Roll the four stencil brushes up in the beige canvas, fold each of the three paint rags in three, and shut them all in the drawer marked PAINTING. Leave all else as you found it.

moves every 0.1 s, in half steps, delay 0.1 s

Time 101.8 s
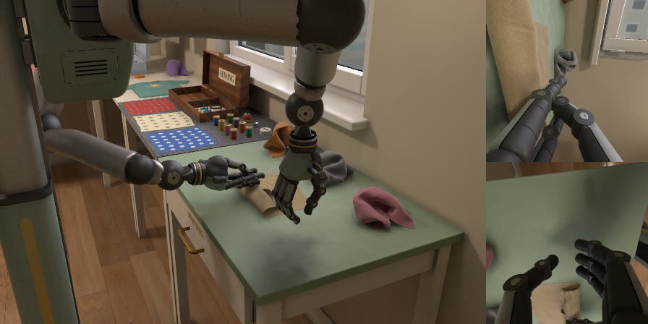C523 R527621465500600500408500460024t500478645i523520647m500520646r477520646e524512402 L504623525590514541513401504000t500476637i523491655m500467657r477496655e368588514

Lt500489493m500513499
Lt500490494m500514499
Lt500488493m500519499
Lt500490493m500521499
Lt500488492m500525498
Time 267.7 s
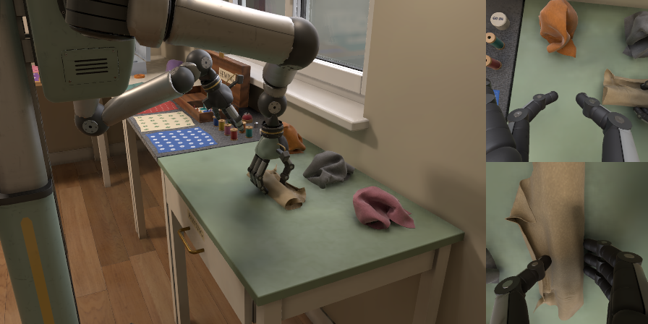C523 R517637532502600501409502458048t500468645i523532646m500533646r477532646e521530467 L492608584546587520541500409026t500523645i523397629m500479647r477398629e387595555

Ri500499500m500499500r500499500
Rt500507499i500497500m500498500r500497500
Ri500497499r500497499
hold
R500500500i500496499
hold
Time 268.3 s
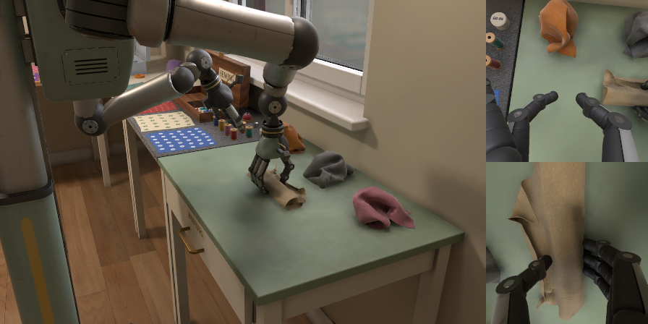C523 R517636532502600501409502459045t500469645i523531647m500531647r477531647e521530467 L492608584546587520541500409026t500523645i523397629m500479647r477398629e387595555

hold
hold
hold
hold
hold
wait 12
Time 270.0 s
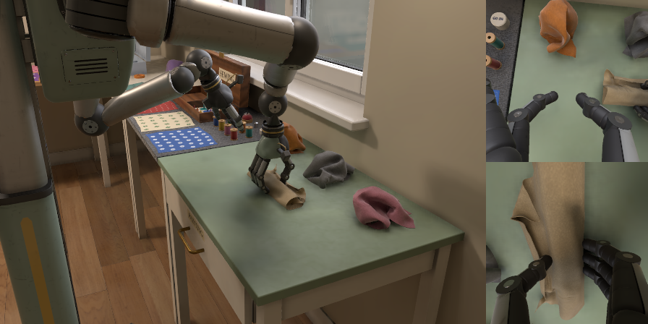C523 R517636532502600501409502459045t500469645i523531646m500531647r477531646e521530467 L492608584546587520541500409026t500523645i523397629m500479647r477398629e387595555

hold
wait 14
R499498497
R499494497
R499492497
R498492499t500506499
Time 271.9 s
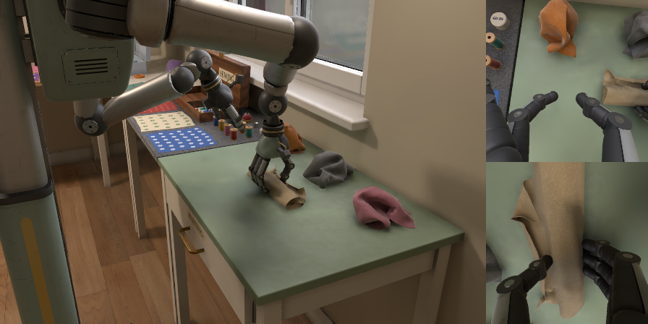C523 R517636532502600501409502458043t500470645i523530646m500531647r477531646e521530467 L492608584546587520541500409026t500523645i523397629m500479647r477398629e387595555

R498492499i500497500m500497500r500496500
R498492499t500505499i500497500
R499494497t500504499i500496500m500497499r500496500
Rt500504499i500497500m500497499r500497500
Ri500497500r500497500
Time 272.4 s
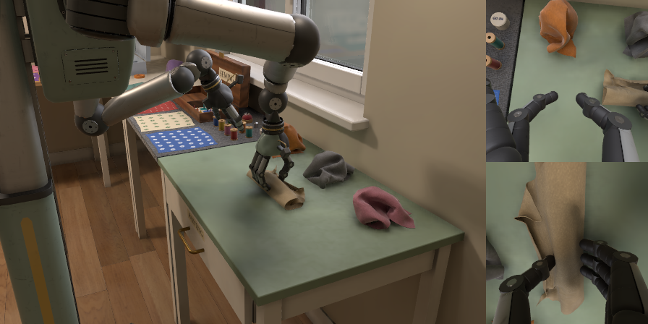C523 R517634532502600501409502459035t500475644i523526646m500527646r477526646e521529466 L492608584546587520541500409026t500523645i523397629m500479647r477398629e387595555

Rt500502500
Rt500501500r500499500
Rt500500501m500500501
hold
Rt500499500
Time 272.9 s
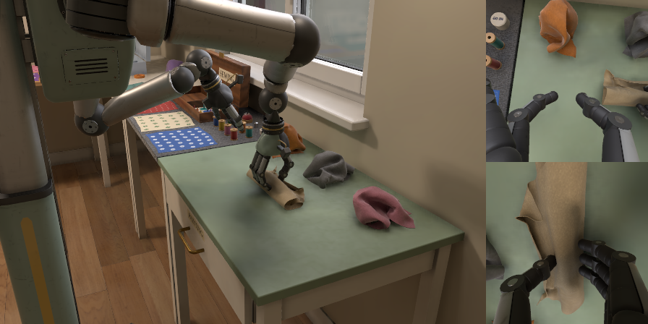C523 R517634532502600501409502459032t500476644i523525646m500526646r477525646e521529466 L492608584546587520541500409026t500523645i523397629m500479647r477398629e387595555

hold
R498494499
R498490499
R498482496e504484500
R498476496
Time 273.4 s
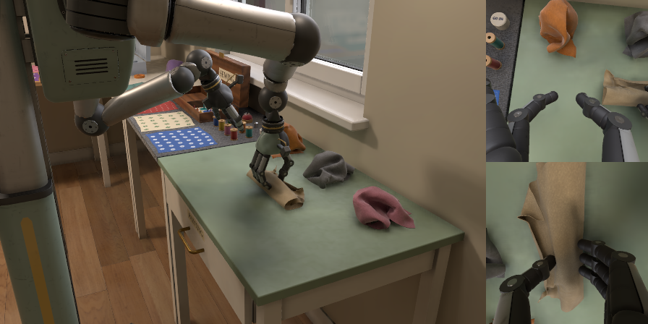C523 R517633532502600501409502458033t500475644i523524646m500526647r477525646e521528466 L492609584546587520541500409026t500523645i523397629m500479647r477398629e387595555

R497474498
R497474498t500497501i500502500r500501500
R497476498
R497474498
R499474497
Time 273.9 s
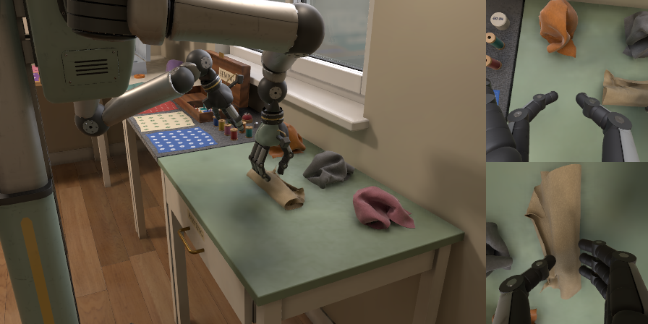C523 R517626532502600501409502459035t500474645i523526646m500526647r477525646e523524465 L492608584546587520541500409026t500523645i523397629m500479647r477398629e387595556

R499474497
R497478498
R497484498
hold
R499496497
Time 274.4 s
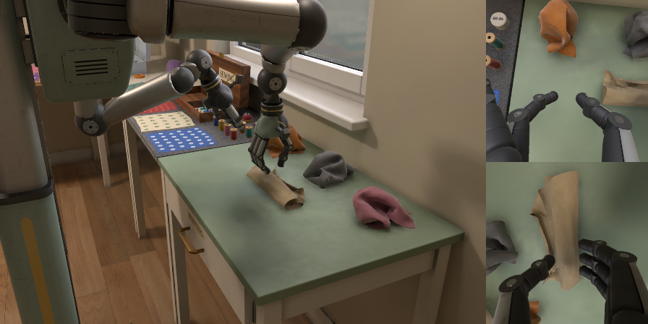C523 R516621532502600501409502459036t500473645i523526646m500526647r477525646e524521465 L492608584546587520541500409026t500523645i523397629m500479647r477398629e387595556

hold
hold
R498502499t500499500i500501500m500501500r500501500
R498508499t500498500r500502500
R497514498499500502500t500495500i500504500m500504500r500505500
R497516498t500498500i500501500m500501500r500502500
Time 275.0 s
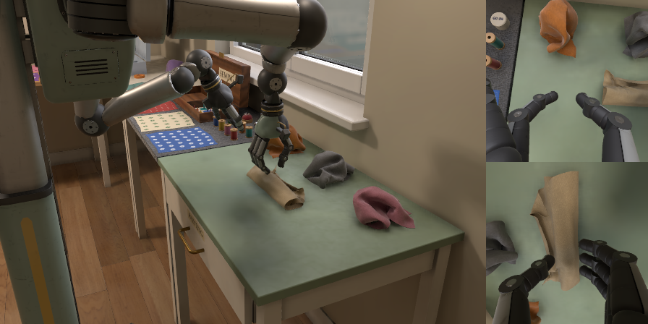C523 R516622532502600501409502459037t500472645i523527646m500527647r477526646e523521465 L492608584546587520541500409026t500523645i523397629m500479647r477398629e387595556

R499518497499500502500t500496500i500504500m500504500r500504500
R499518497t500499500i500501500m500501500r500501500
R497518498501500503500t500495500i500505500m500505500r500504500
R498518499501500503500t500498500i500501500m500501500r500501500
R499520497499500502500t500495500i500504500m500504500r500504500
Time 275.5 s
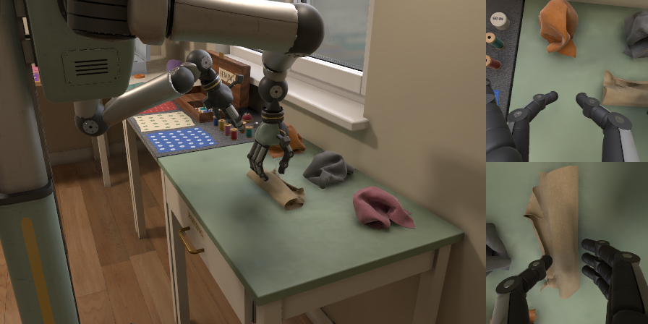C523 R516627531500600500409500459044t500468645i523530646m500530647r477530646e523524466 L492608584546587520541500409026t500523645i523397629m500479647r477398629e387595556

R497520498t500494500i500506500m500506500r500506500
R498520499t500494500
R499522497
R499522497
R498522499
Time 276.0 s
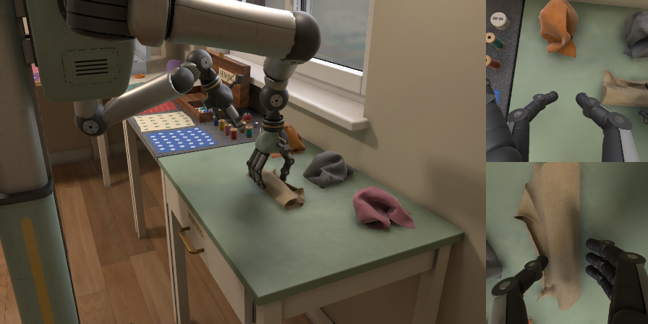C523 R516633531499600499409498459057t500462645i523537646m500537647r477536646e521528467 L492608584546587520541500409026t500523645i523397629m500479647r477398629e387595556

R498516499
R499512497
hold
hold
R498498499
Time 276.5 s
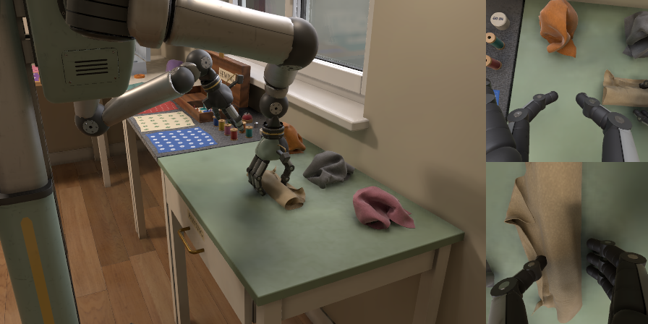C523 R516637531499600499409498459059t500461645i523537646m500537647r477537646e520531467 L492608584546587520541500409026t500523645i523397629m500479647r477398629e387595556

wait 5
R500498500t500502500i500499500m500498500r500499500
R504498500t500505500i500495500m500495500r500496500
R504498500r500495500
R504500500t500505500i500495500m500495500r500495500
R504500500t500505500i500495500m500495500r500495500
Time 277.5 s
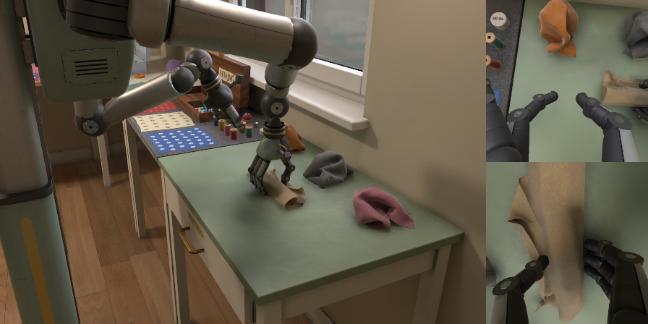C523 R517637532499600499409499459051t500464645i523533646m500533647r477533646e520530468 L492608584546587520541500409026t500523645i523397629m500479647r477398629e387595556

R504498500t500505500i500495500m500495500r500495500
R503498502t500505500i500495500m500495500r500495500
R503500502t500507500i500494500m500494500r500494500
R503500499t500501500i500495500r500495500
R503500499i500493500m500492500r500493500
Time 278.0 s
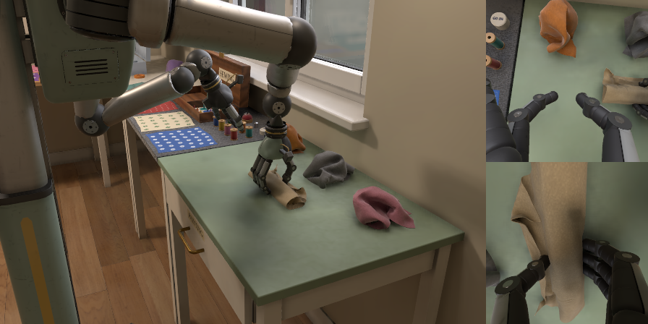C523 R518637533499600499409499458046t500466646i523530647m500530647r477530647e520530468 L492608584546587520541500409026t500523645i523397629m500479647r477398629e387595556

R503500499i500490499m500489499r500490499
Rt500501499i500488499m500492499r500488499
R503500499t500502499i500487499m500497499r500487499
Rt500507499i500498499m500497499r500498499
R501500498t500512498i500498498m500496498r500498498
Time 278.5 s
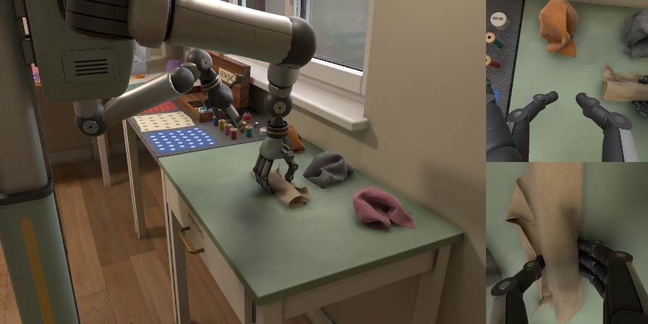C523 R519637533499600499409499459047t500460645i523523648m500524647r477524648e520530469 L492608584546587520541500409026t500523645i523397629m500479647r477398629e387595556

Rt500516498i500497498m500495499r500497498
Rm500494498
Rt500514498
hold
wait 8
R498498499
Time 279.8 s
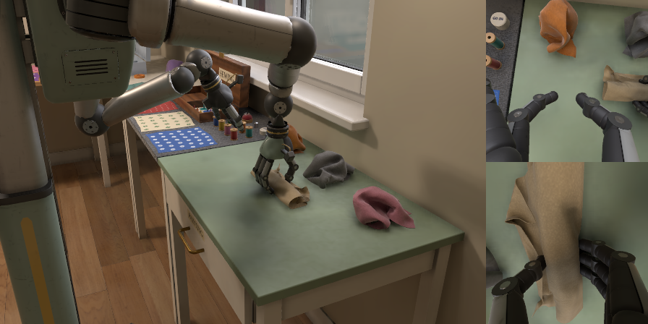C523 R519637533499600499409499459045t500462645i523525647m500525647r477526647e520530469 L492608584546587520541500409026t500523645i523397629m500479647r477398629e387595556

hold
R498496499
R499496497
hold
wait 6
R498494499
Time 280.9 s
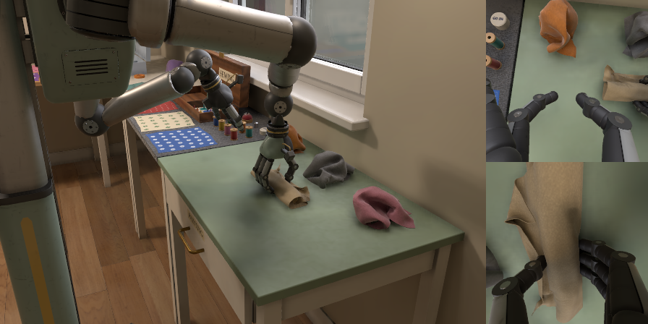C523 R519637533499600499409498459045t500463645i523525647m500525647r477526647e520530469 L492608584546587520541500409026t500523645i523397629m500479647r477398629e387595556

R498492499
R499492497
R498496496t500508499i500497499m500495499r500496499
R499494497t500506499m500496499r500497499
R499494497t500507499
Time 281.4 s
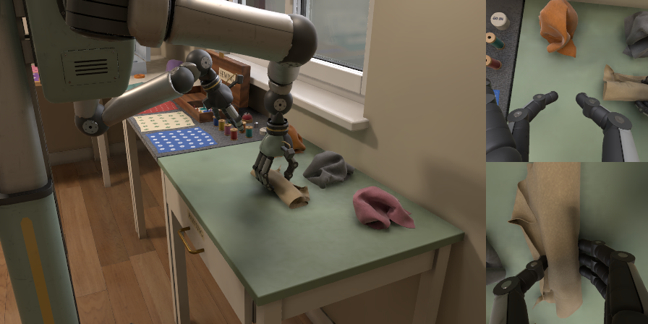C523 R519635533499600500409499458042t500465645i523524647m500525647r477525647e520529468 L492608584546587520541500409026t500523645i523397629m500479647r477398629e387595556

R499494497t500508499i500497499m500495499r500496499
R498492499i500497499
Rt500509498i500496499m500494499r500495499
Rt500510498i500495499m500494499
Rr500495499
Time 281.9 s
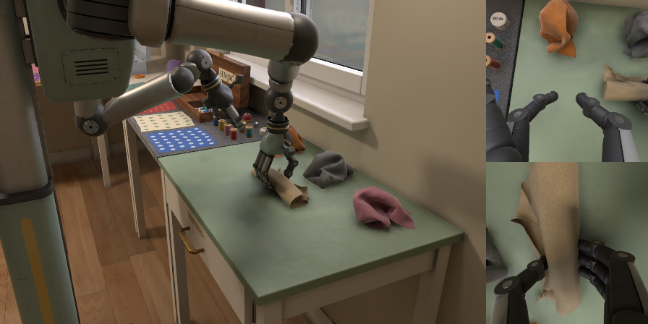C523 R519634533499600499409499459039t500467645i523523646m500524646r477524646e521529468 L492608584546587520541500409026t500523645i523397629m500479647r477398629e387595556

hold
Rm500494499
hold
hold
hold
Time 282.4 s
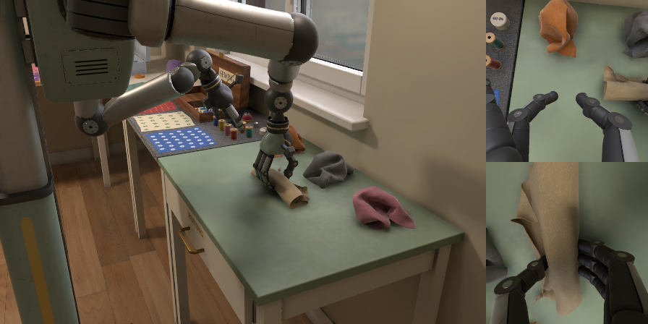C523 R519634533499600499409499459039t500467645i523523646m500523647r477523646e521529468 L492608584546587520541500409026t500523645i523397629m500479647r477398629e387595556

hold
R499492497
R499488497
R498486499
R498488499
R499488497
R499486497t500510498
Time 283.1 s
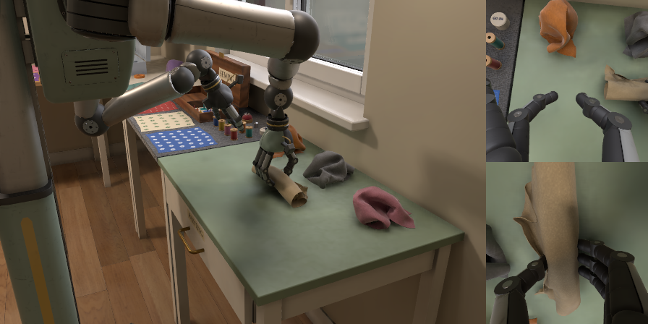C523 R519632533499600499409499459039t500467645i523523646m500523647r477523646e521527468 L492608584546587520541500409026t500523645i523397629m500479647r477398629e387595556

R499486497
R498488499
R498492499
hold
hold
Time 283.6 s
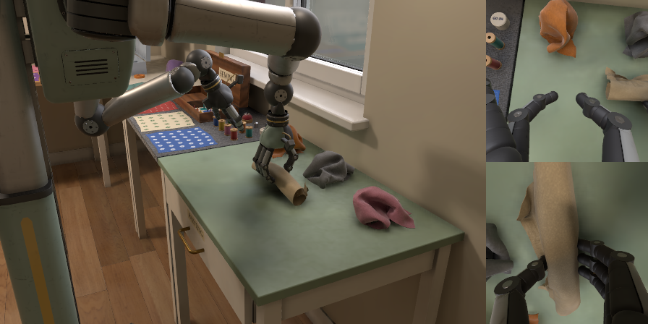C523 R519629533499600499409499458039t500467645i523523646m500523647r477523646e522526467 L492608584546587520541500409026t500523645i523397629m500479647r477398629e387595556

hold
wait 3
R498492496
R498488496
R498484496
R495480497
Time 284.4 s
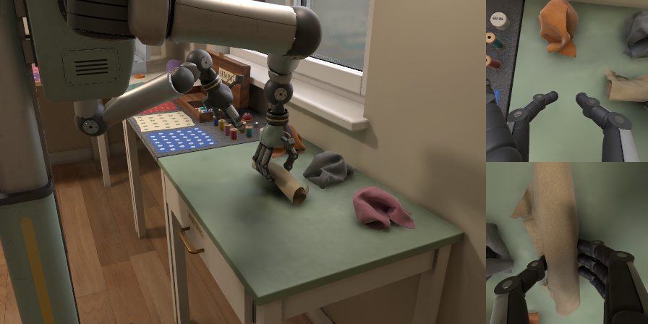C523 R519628533499600499409499459039t500467645i523523646m500523647r477523646e522525467 L492608584546587520541500409026t500523645i523397629m500479647r477398629e387595556

R495478497
R495478497
R493478496
R495478497
R497482498t500508499i500496500m500495499r500496500
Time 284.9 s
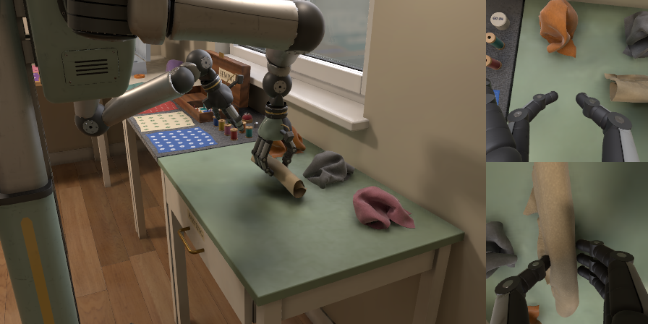C523 R518623532499600499409499459031t500472644i523521646m500520646r477521646e523523466 L492608584546587520541500409026t500523645i523397629m500479647r477398629e387595556

R497488498i500496500m500495499r500496500
R498494496t500499502i500500501m500499501r500500501
Rt500500502i500498501m500498501r500498501
Rt500501502i500498501m500498501r500497501
Rt500503501i500496501m500496501
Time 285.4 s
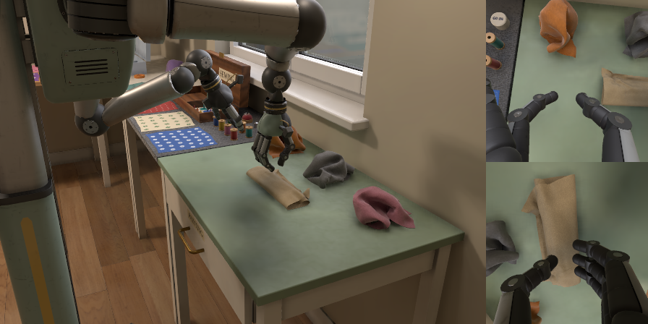C523 R518621532499600499409499459022t500477644i523517646m500516646r477518646e523521465 L492609584546587520541500409026t500523645i523397629m500479647r477398629e387595556

Rt500505500i500496500m500495500r500495500
Rt500505500i500495500m500495500r500495500
Rt500505500i500495500m500494500r500495500
Rt500505500i500495500m500495500r500495500
Rt500505500i500495500m500495500r500495500
